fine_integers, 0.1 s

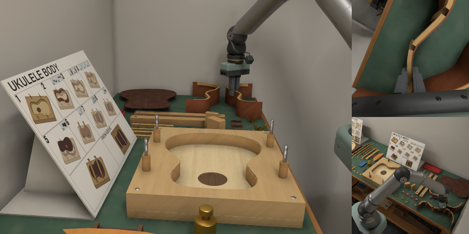R 424 -406 57, 0 0 -100, 82 58 0, 9. Base. Camera 545 995 398, 7 -95 -31, -100 -8 1
42440,-40625,5714,14453,27877,-38,879,0,0,0

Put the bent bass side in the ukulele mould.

42394,-40651,6274,14461,27865,-54,0,0,0,0
